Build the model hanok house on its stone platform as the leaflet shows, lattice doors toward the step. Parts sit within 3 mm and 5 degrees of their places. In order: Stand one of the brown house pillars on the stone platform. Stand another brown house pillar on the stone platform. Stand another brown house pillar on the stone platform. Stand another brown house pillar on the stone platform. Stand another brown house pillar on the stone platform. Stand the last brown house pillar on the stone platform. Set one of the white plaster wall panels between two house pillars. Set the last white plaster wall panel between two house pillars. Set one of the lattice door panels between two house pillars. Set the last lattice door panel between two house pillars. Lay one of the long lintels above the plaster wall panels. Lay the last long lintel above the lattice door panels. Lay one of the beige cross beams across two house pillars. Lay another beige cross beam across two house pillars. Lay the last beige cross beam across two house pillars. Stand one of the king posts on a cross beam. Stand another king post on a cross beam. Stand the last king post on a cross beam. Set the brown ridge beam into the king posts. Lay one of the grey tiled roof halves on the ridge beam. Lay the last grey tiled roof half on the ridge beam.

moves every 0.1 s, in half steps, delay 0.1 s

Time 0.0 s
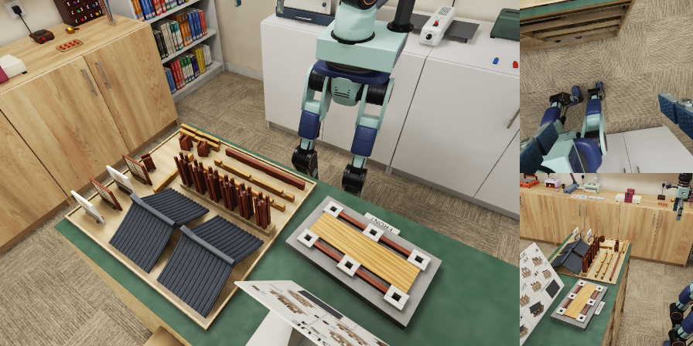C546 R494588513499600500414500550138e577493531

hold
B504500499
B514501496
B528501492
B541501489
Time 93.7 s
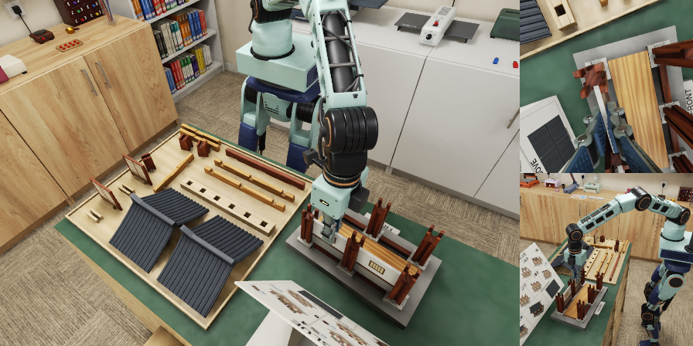C546 R528645342499600499567502574005e523547426

R500500500501502502518
hold
R500500500500500500500
hold
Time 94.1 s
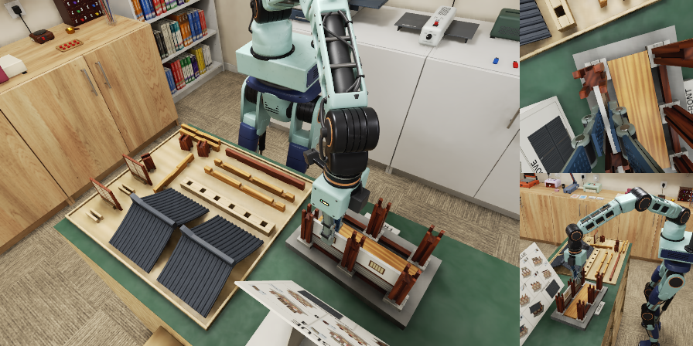C546 R528646342498600499568502573015e523547426

hold
R500500500
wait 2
R500474500
R500448500
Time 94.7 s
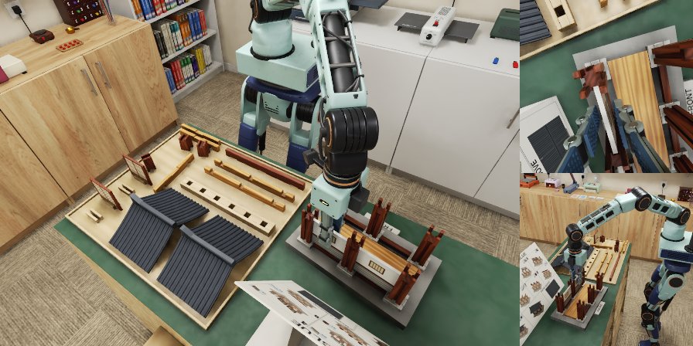C546 R528646342499600499568502574024e523547426

R499432498
R494436502500500500497
R477450512
R456462525502498499500
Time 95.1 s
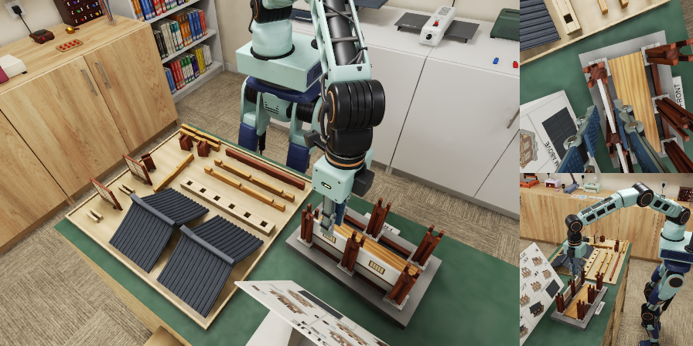C546 R527633342499600498568502574022e522541428

R434472539
R419480548501496502500
R412486553
R409488552
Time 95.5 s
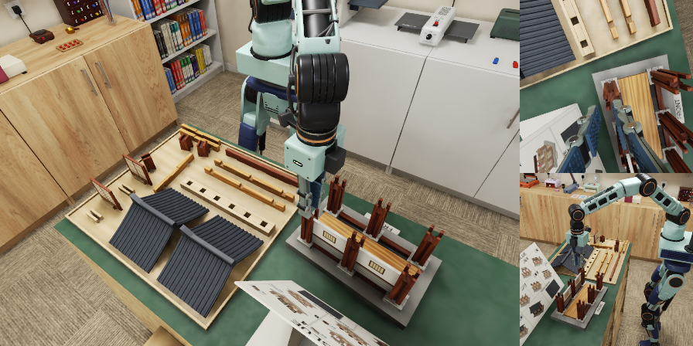C546 R514626350499600499566502575021e517530434

R409492552502498499500
R408494554
R409496552501498502500
R409498552501498502500
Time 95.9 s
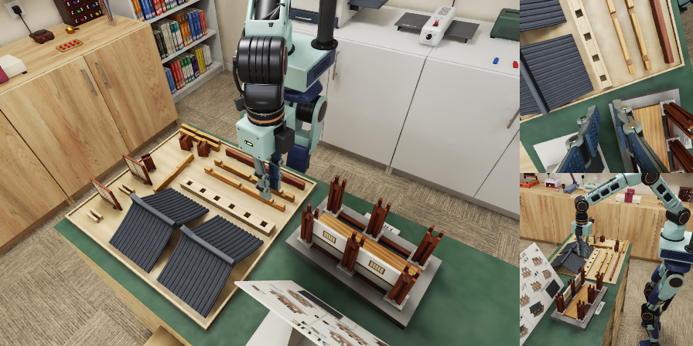C546 R494625361499600499565501576021e508520442

R409500552
R407502552503498500500
R408502551
R411504551500498500500
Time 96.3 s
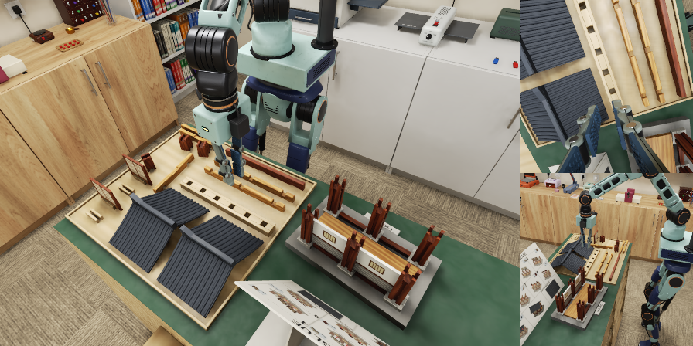C546 R473625373499600499564501577021e500515447

R409504552500498500500
R409506552
R408508551501498502500
R409508552
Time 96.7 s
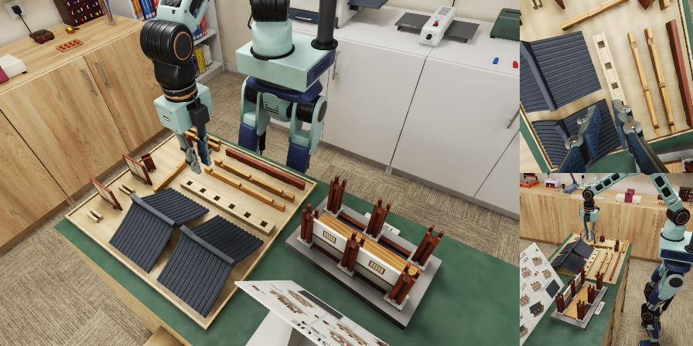C546 R453626384499600500563501577021e492513451

R409510552500498500500
R409512552500498500500
R408514554501498502500
R411514551501498502500
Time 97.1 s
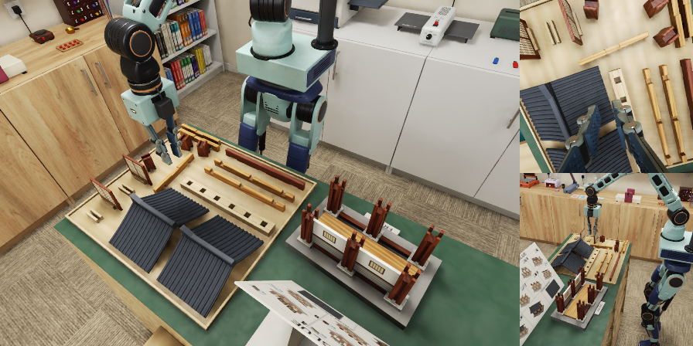C546 R433628395499600500562501579021e482513454

R411518551500498500500
R410522550500498500500
R413526547
R425530543501498502500
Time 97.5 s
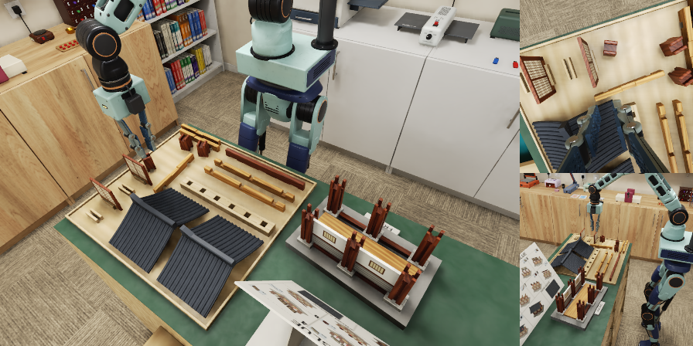C546 R413632407499600500561500580021e472517455

R443534535
R463532520498498501500
R483522510
hold
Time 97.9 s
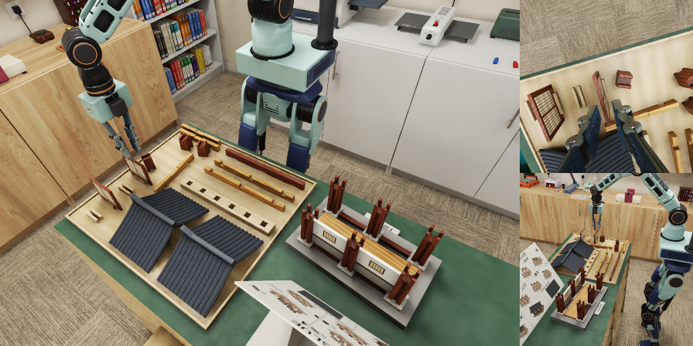C546 R401639414499600500559500580021e463522455

hold
hold
R498512497
R495524494
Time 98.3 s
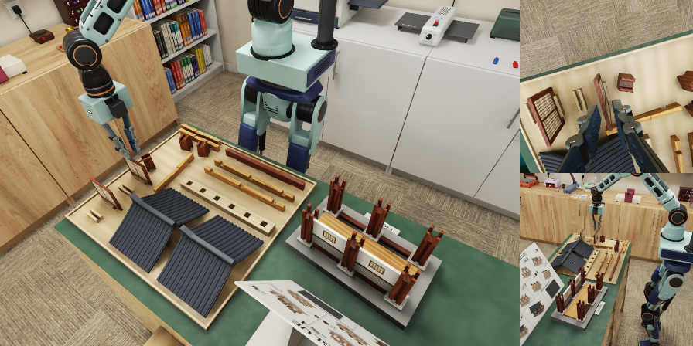C546 R400640414499600500559501581021e462522455

R495534494
R498536497
R502536499
R502534499500500503500
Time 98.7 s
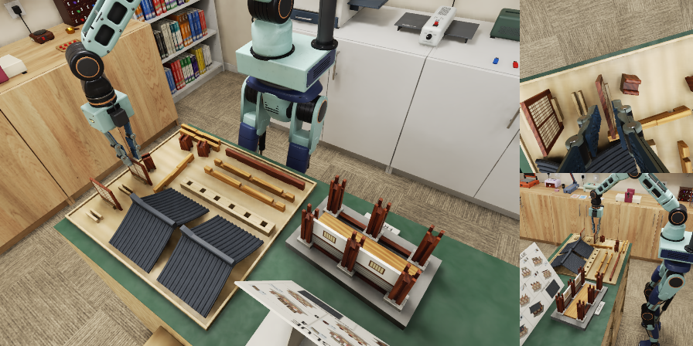C546 R399646413499600500559500581021e460526453

R500528500
R500520500
R500512500
hold
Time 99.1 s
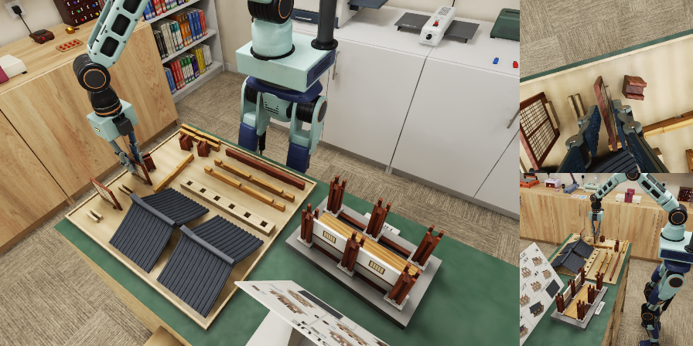C546 R399652413498600500559501581021e459529451

hold
R500498500500500500479
hold
hold
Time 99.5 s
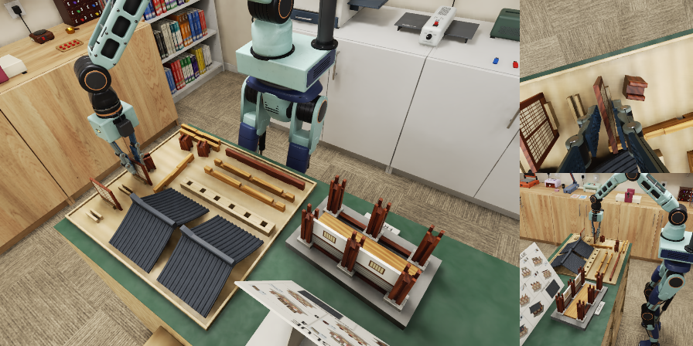C546 R399653413498600500559501581019e459529451

hold
hold
hold
hold
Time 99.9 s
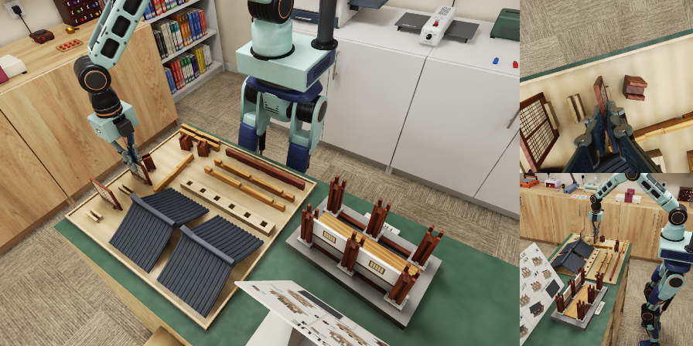C546 R399653413498600500559501581005e459529451

hold
R500480500
R506458498
R526450491
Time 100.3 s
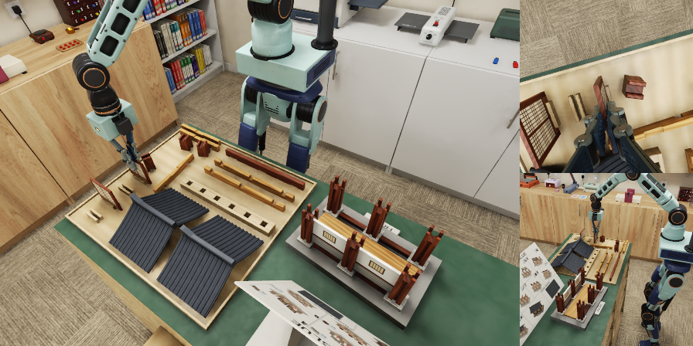C546 R399650413498600500559501581005e459528451

R550454483
R571456475
R583458471502502499500
R591462468502504499500
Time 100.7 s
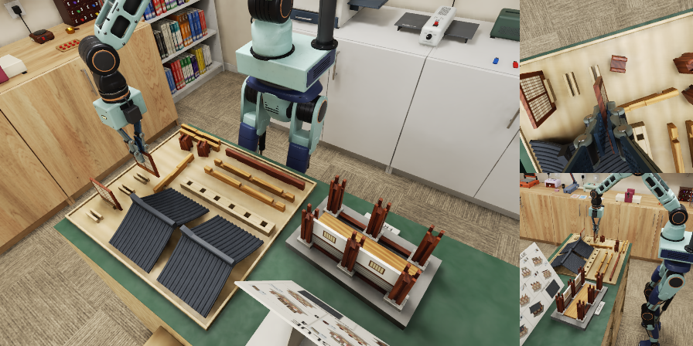C546 R411640409497600500559502580005e468520453

R593464468
R595466467
R595470467500502497500
R593472468
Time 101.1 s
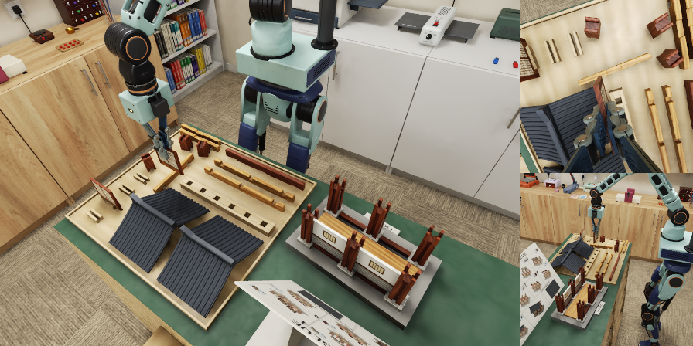C546 R432632402498600500561502579005e481513455

R595474467500502500500
R595474467500502500500
R597474466
R597476466502502499500
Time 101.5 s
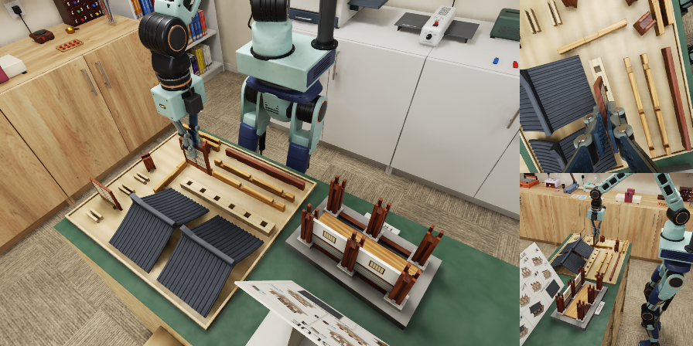C546 R453626395498600500562502578005e492509457

R594478465
R597478466
R595478467499502498500
R597480466
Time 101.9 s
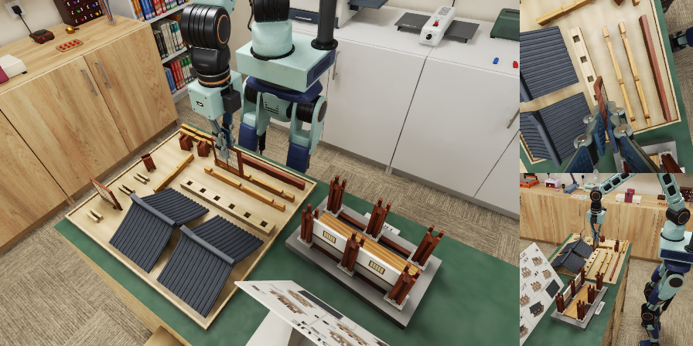C546 R474621387498600500563501578005e501507458

R598480464
R598482464500502500500
R597484466
R597486466500502500500
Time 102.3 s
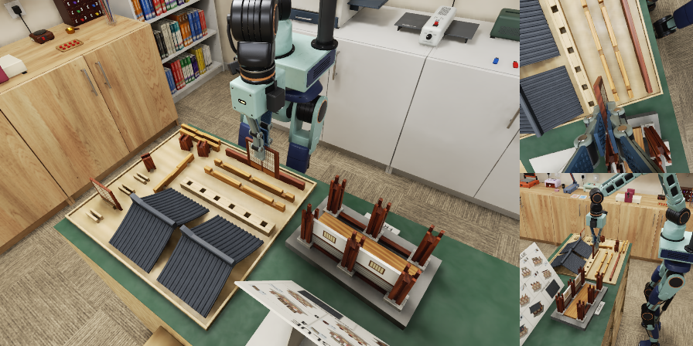C546 R495617380498600500564502576005e509507457

R597486466
R598488464499502498500
R599490466499502498500
R598492464500502500500
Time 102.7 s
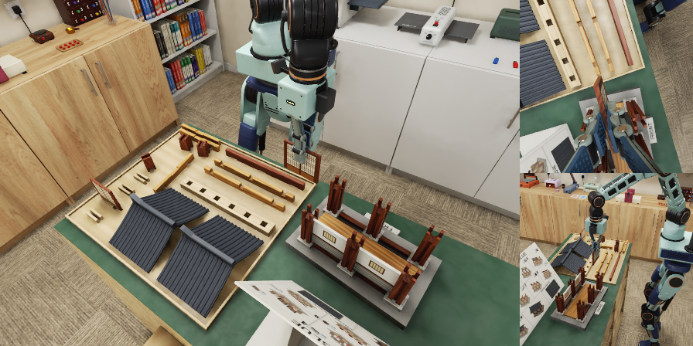C546 R517614372498600500566502576005e517511454

R597494466500502500500
R594500465499504498500
R586506468
R568516477
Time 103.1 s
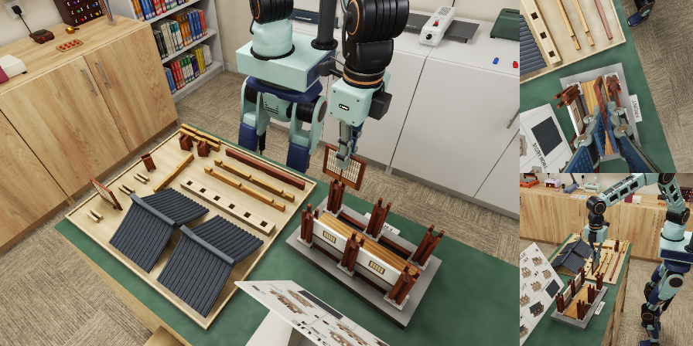C546 R538613365498600500567502574005e526517449

R544524485
R520518493
hold
R500498500
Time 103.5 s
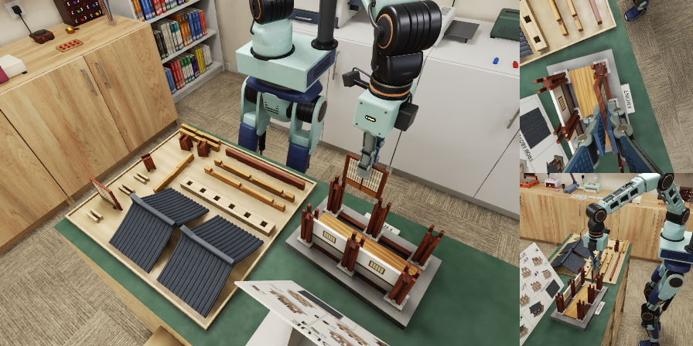C546 R546617362498600499567502574005e530522445

R500498500
hold
R500504500502502499500
R500506497503502500500
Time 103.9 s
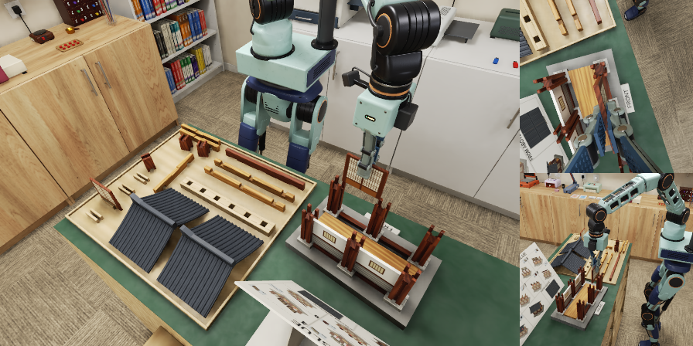C546 R546617362498600499567502574005e530522445

R500510497
R502510499
R501510502
R500510500
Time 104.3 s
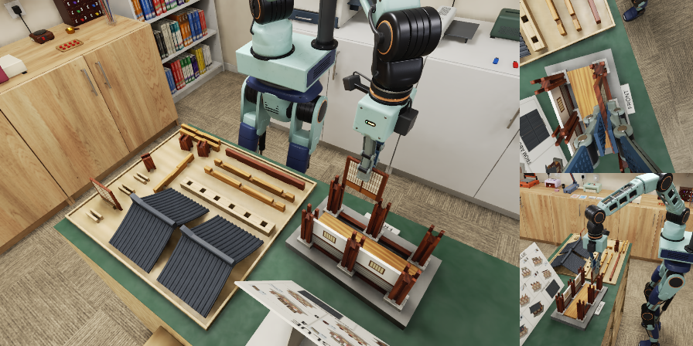C546 R547619362498600500568501574005e531524444

R500512500
R500512500
R498512501
R500510500
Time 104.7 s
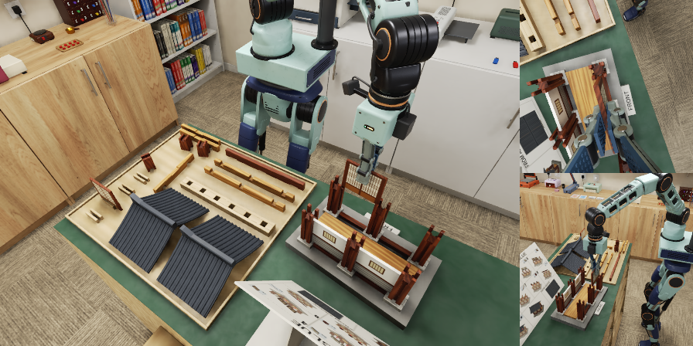C546 R546621362498600500568501574005e531524443

R500510500
R500510500
R500510500
R500510500
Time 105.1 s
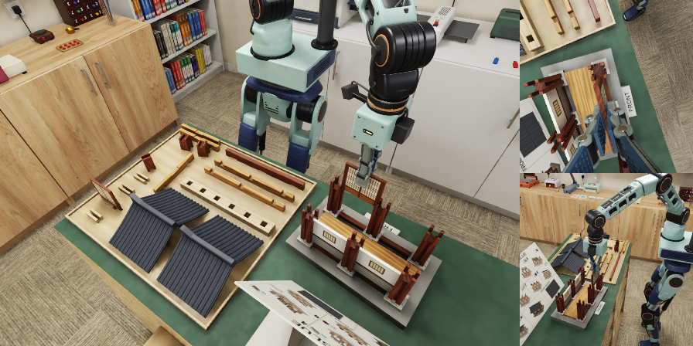C546 R546624362498600501568501574005e531525443

R500510500
R500510500
R500510500
R500510500
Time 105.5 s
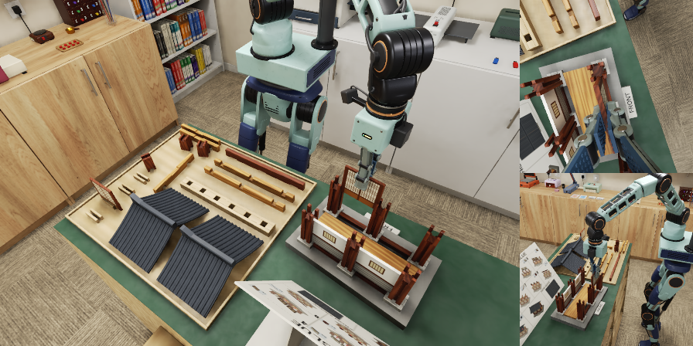C546 R546626362498600500568501574005e531526442

hold
hold
R498500501
hold
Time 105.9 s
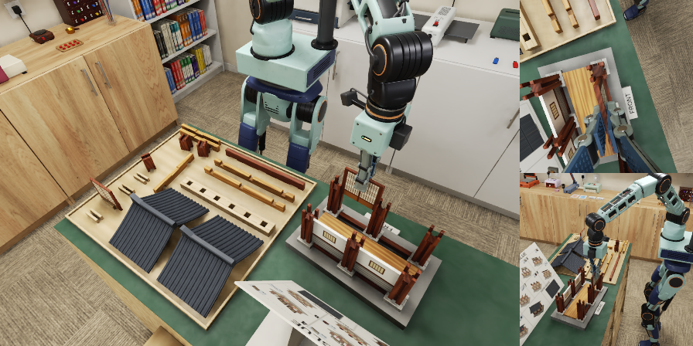C546 R546627362498600500568501574005e531526442

R500502500
R500514500
R500530500
R500540500
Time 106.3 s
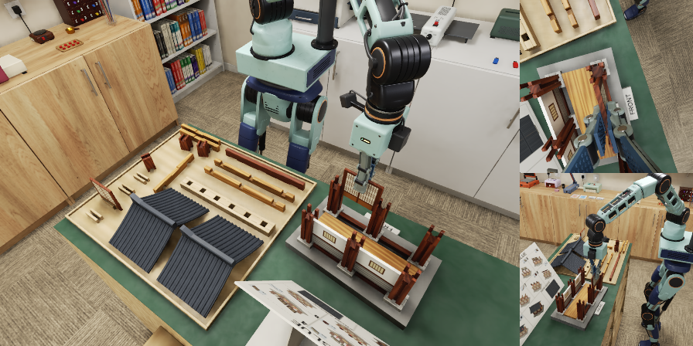C546 R546629362498600500568501574005e532526442

R500544500
R500544500
R500544500
R500538500
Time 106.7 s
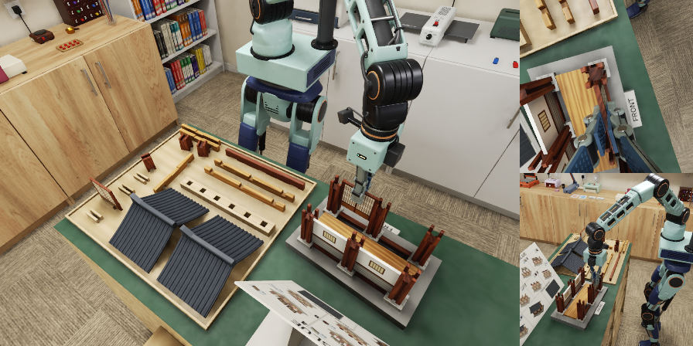C546 R546639362498600501568501574005e533530439

R501532502
R501522502
R500514500
hold
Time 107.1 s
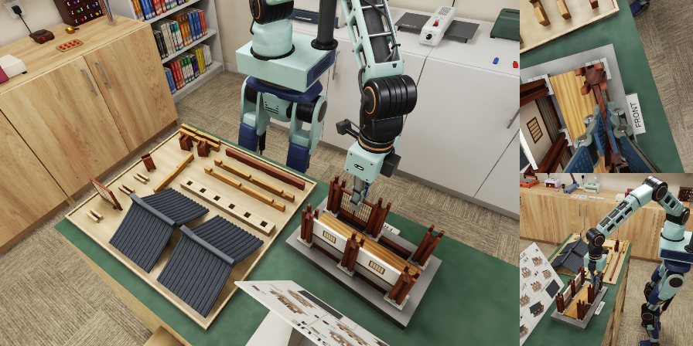C546 R546645362498600500568501574005e533533437

hold
hold
R500500500500500500518
hold
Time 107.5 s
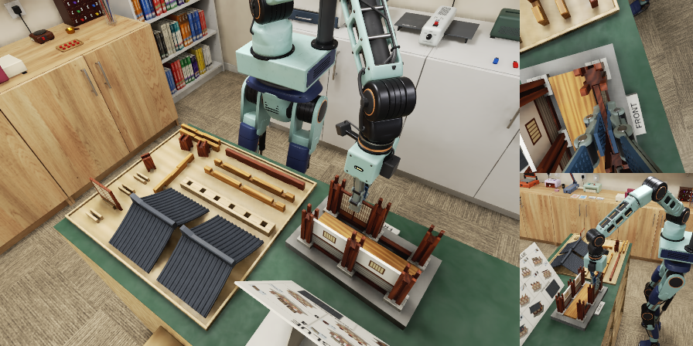C546 R546646362498600500568501574005e533533437

hold
hold
hold
hold
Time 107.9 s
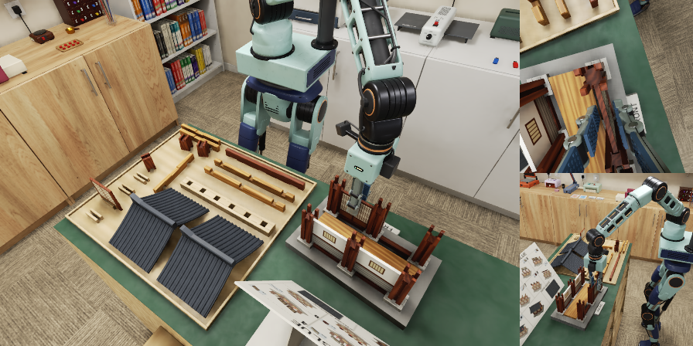C546 R546646362498600500568501574024e533533437

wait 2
R500474500
R500446500500500500506
R491430502
R476430505
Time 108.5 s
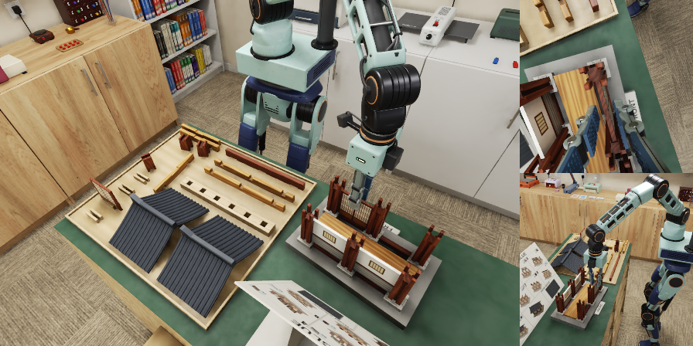C546 R546638362498600500568501574028e533531439

R447438509500498500500
R422448513
R406462518500498500500
R399472518
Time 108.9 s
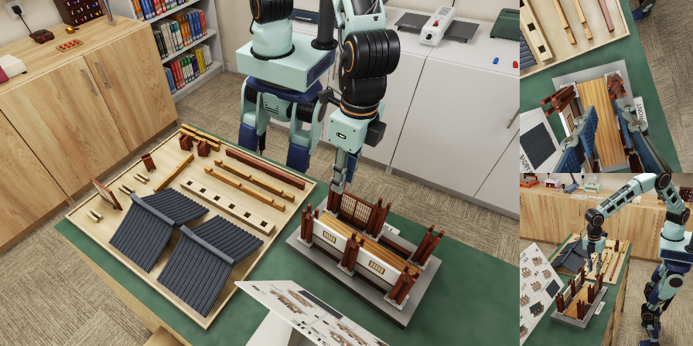C546 R533625364498600499567501574030e527522444

R397480519500498500500
R396484520500496500500
R397490519
R397494519
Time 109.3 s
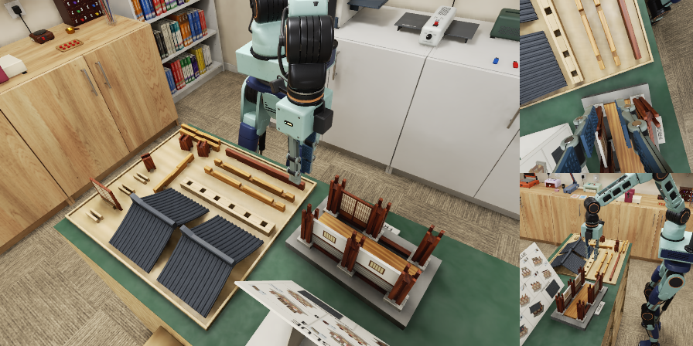C546 R511621369499600499565502576030e517515448

R396496520503498500500
R395498520
R393500520500498500500
R394502519
